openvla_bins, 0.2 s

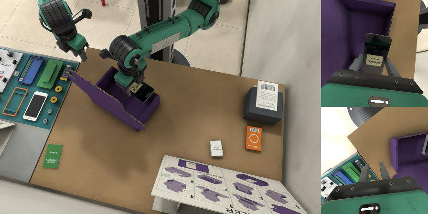R -302 -194 872, 2 38 92, 82 52 -23, 30. L -95 -79 854, 2 38 93, 60 -74 29, 67. Base. Camera 876, -2 -38 -93

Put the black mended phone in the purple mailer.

128 128 128 128 128 128 69 101 133 126 127 127 122 143 128 128 128
